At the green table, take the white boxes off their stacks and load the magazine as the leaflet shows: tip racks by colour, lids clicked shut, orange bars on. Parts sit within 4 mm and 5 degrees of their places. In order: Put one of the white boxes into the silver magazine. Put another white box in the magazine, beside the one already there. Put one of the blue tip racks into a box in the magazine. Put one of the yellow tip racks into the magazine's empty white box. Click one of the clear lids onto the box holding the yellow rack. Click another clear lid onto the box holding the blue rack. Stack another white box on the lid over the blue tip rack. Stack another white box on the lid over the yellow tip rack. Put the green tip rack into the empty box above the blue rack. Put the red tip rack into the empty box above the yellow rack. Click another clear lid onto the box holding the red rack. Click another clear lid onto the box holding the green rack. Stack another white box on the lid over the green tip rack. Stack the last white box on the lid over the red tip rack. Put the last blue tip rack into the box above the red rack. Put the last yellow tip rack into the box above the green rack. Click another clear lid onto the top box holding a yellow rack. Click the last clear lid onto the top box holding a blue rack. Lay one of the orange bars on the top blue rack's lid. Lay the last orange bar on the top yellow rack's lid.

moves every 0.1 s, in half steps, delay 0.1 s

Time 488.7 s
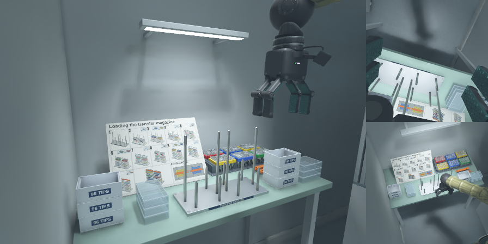C511 R562518371500600499410500457112e649408306

hold
R500496500
R500486500e500486500
R500474500e500472500
R501462498e500462500
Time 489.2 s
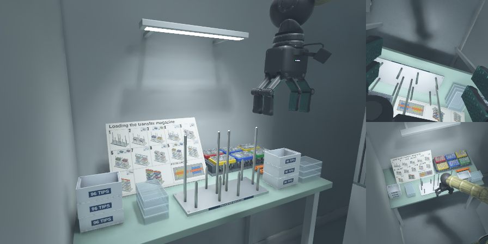C511 R562514372500600499410500457112e649405306

R499452497e501458498
R498448499e502456497
R500454500e500458500
R500460500e500458500
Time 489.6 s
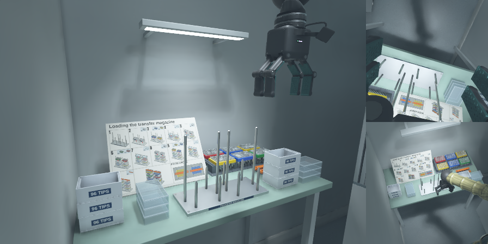C511 R562505371500600500410500457112e649398305

R500456500e500458500
R500460500e500458500
R500458500e500458500
R500458500e500458500
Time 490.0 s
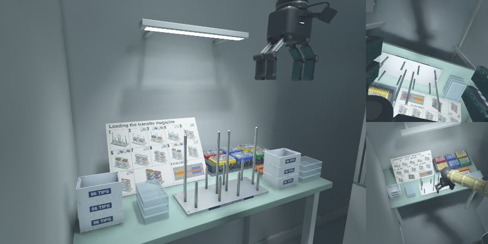C511 R562495371500600499410500457112e649387305

R500460500e500458500
R501458498e500458500
R500456500e500458500
R498458499e500458500
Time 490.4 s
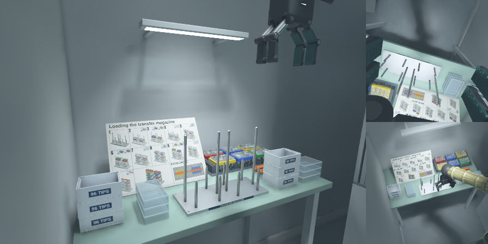C511 R562486371500600499410500457112e649377305

R498466499e498460503
R500474500e495462504
hold
hold
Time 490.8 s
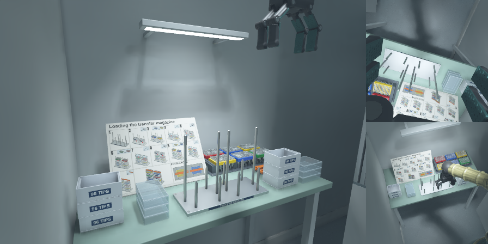C511 R562480371500600499410500457112e649370306

hold
hold
hold
hold
B504500503
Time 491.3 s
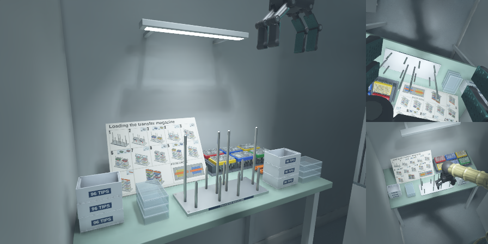C511 R562480371500600499410500457112e649370306

R500498500 B513500511
B525500522
R492504505 B536501532
B545502541
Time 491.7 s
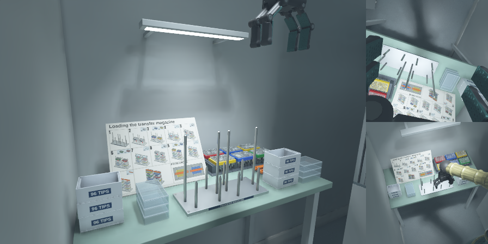C511 R554480374500600500412500453112e640370314

B553502546
B558503549
B561503553
B562503553
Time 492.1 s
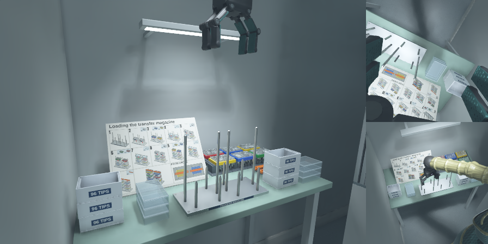C511 R523480379500600500419500441112e617370334

R497500498 B560503551
B556503547
B549502541
R504498498 B539501533
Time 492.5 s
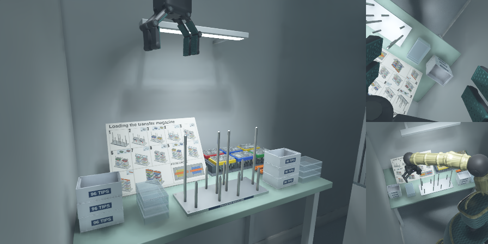C511 R490480381501600500429500429112e591370349

B529501524
R507496497 B517501515
R505496499
hold
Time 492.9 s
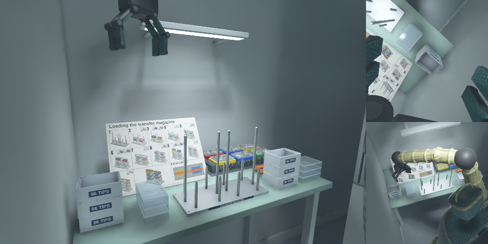C511 R476481380501600499434500425112e582371353

hold
hold
hold
hold
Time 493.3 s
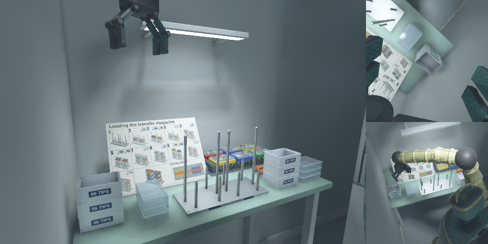C511 R477480380500600500433500425112e582370354

hold
hold
hold
hold
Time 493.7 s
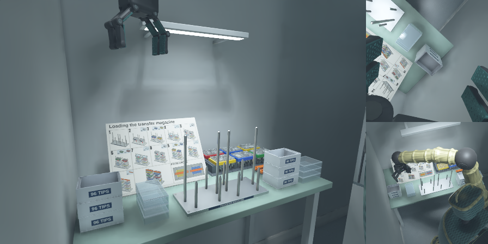C511 R477480380500600500434500425112e583370353

R492500509500498500500e496504519
R488502521500494500500e493508543
R490514543500486500500e496510572
R500526566500480500500e500512582
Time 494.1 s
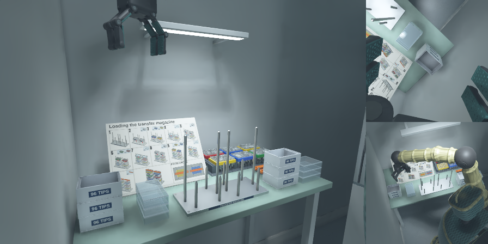C511 R476481383501600500436500423112e582372362

R527538576500474500500
R551544575500468500500
R566544565499466502500
R572544559502464501500
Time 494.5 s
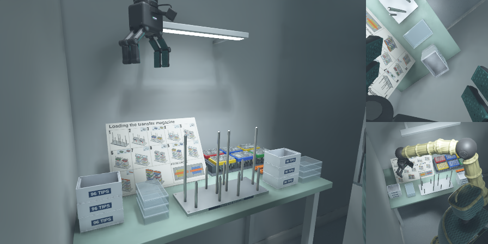C511 R481488397501600499451500413112e585373375

R574546556502464501500
R572544550500464500500
R574542549500464500500
R575542547501464498500
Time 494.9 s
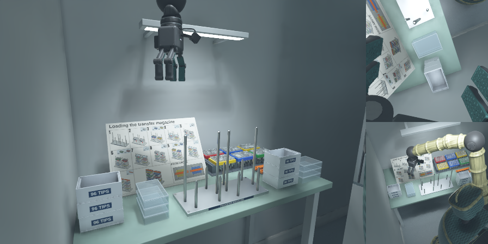C511 R498499411500600499480499402112e599375393

R576542545501464498500
R575542542502464501500e560516559
R579544543502464501500e565520560
R583544545501466498500
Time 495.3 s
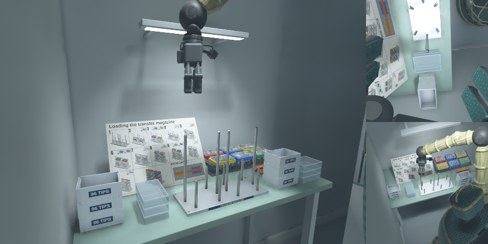C511 R515508421499600500507500400112e612378406

R586544544501466498500
R584544543500468500500
R578540537500472500500
R568534531501476498500
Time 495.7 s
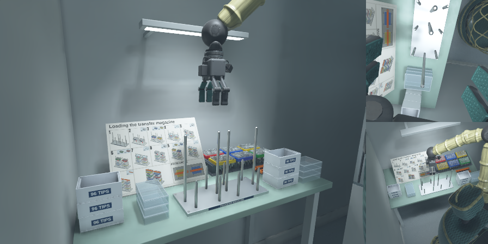C511 R531517429499600499529500404112e623382415

R547524523501484498500
R528514512501492498500e521510515
R510506503
R502502501
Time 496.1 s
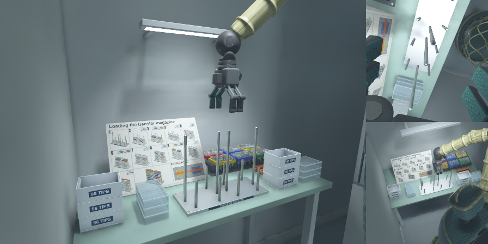C511 R543523435500600499542500409112e632386421

hold
hold
R501488498
R495476497
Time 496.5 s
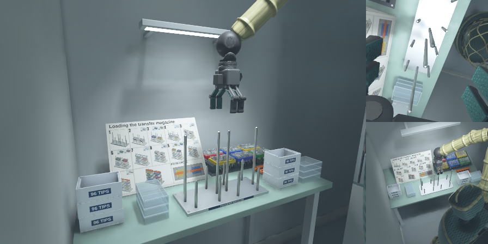C511 R543523435500600500542500409112e633386420

R472470488
R443476478
R418492470500502500500
R403508463
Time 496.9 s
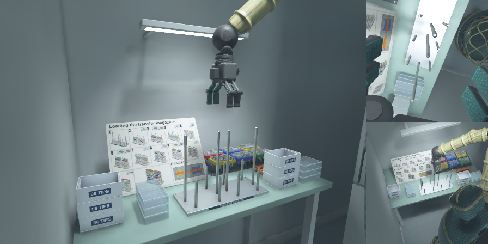C511 R535517432500600500541500409112e624384418

R400516461e399510493
R400522461500500500486e399514493
R401526462502502501500e398518491
R401528462e402520488
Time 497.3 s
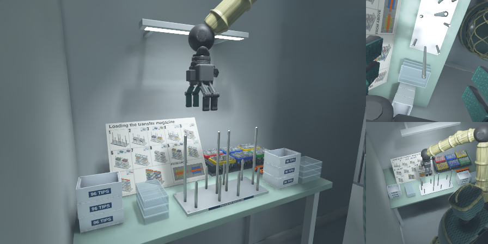C511 R513521424501600500541500409104e602387416

R401528462e403524487
R403530463
R403532463499502502500
R403534463
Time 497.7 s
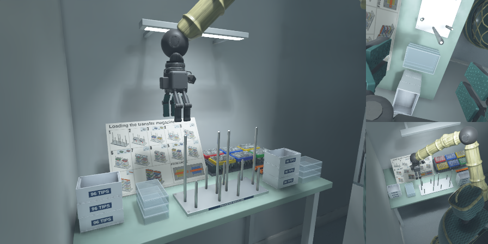C511 R492528416501600500540500408098e581393412

R403536463
R405538464
R405538464
R407540465502502501500
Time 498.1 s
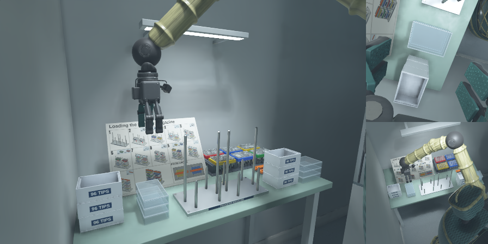C511 R471536408501600500539499408098e561402408

R407542465
R407544465e423560480
R410548467
R415554470501502503500
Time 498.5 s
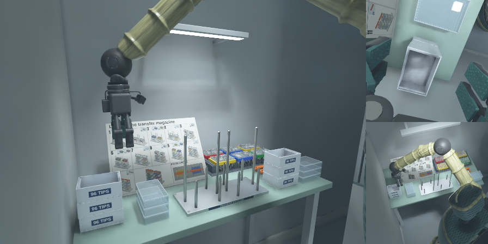C511 R451545400502600500539500408098e544415402

R428558473
R445556479
R471546490
R494532499
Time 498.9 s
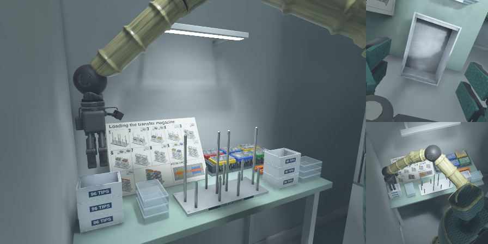C511 R437557394502600500538500407098e532427398

R502514501
R502504501
R500500500500502500500
hold
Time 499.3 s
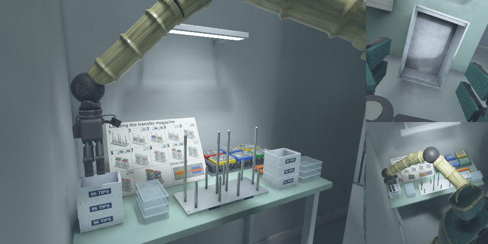C511 R437560395501600501538500407098e532428398

R500502500500500500500
R500508500
R501518498
R499536497
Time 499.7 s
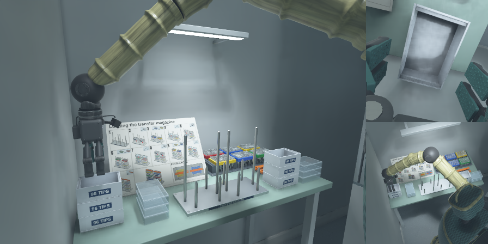C511 R437561395501600501537500407098e531429398

R498550496
R498550496
R499544497
R502532501
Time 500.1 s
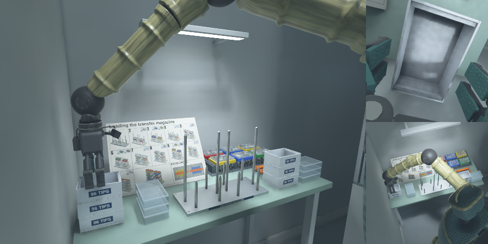C511 R437571394501600500537500407098e527435398

R502522501
hold
hold
R501498498500500500471
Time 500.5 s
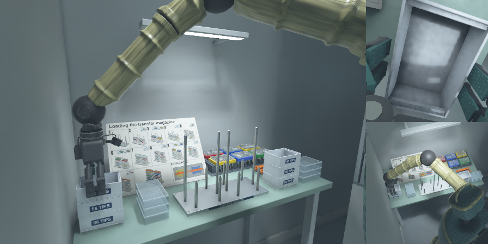C511 R437575394501600500537500407098e526437398

hold
R500500500
hold
hold
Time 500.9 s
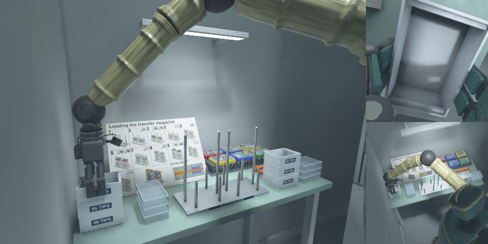C511 R437575394501600500537500407081e526437398

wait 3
R500490500
R500476500
R504450500e520470505
R514430504e530454509
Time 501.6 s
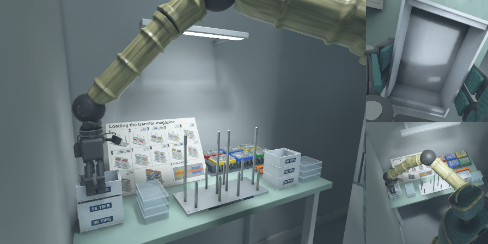C511 R437572394501600500537500407081e528434398

R532416512e544436512
R551414516
R564420522498498499500
R572428524
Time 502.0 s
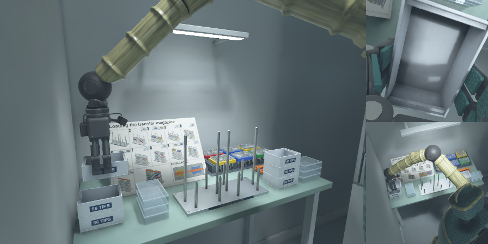C511 R445554397500600501538501407081e540418401

R579436528
R583440529
R585444530
R587448531501498498500
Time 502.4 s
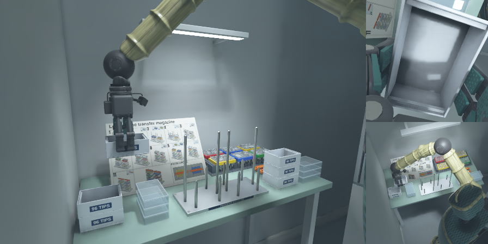C511 R460542402500600500538500408081e552407404

R591452531e584452522
R593456532
R594460533
R594464533
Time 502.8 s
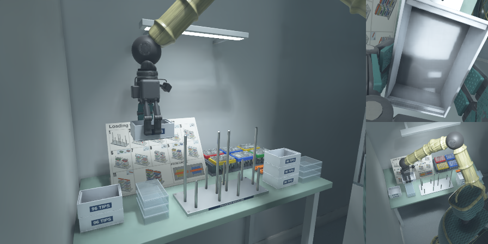C511 R481531410500600501539501408081e576394409

R594468533499498497500
R596472534
R598480535
R596490534e585482521
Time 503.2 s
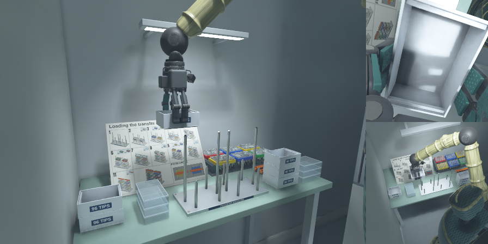C511 R502524417500600501540500408081e595387413

R583508529
R566524523501498498500
R536530514
R510526503
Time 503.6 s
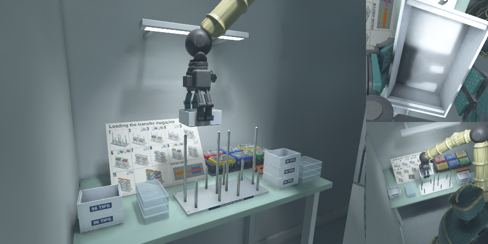C511 R518527423500600501541500409081e605386416

R501516498
hold
hold
R502508501
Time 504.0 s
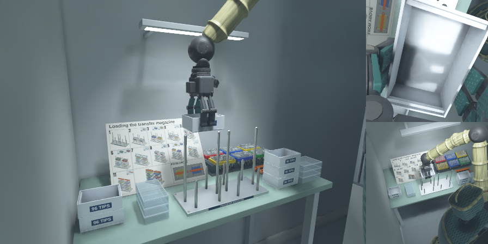C511 R519529423501600501541501409081e603386416

R500522500
R498534499
R500544500
R500560500
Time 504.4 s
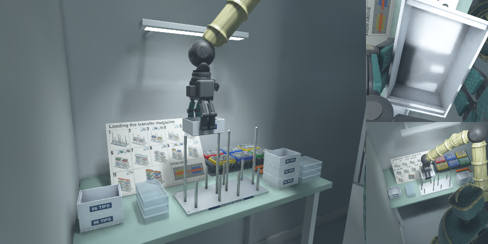C511 R519535423501600501540500409081e598389417

R501574498
R501582498500500500500
R502586501e440542518
R502586501e439544517
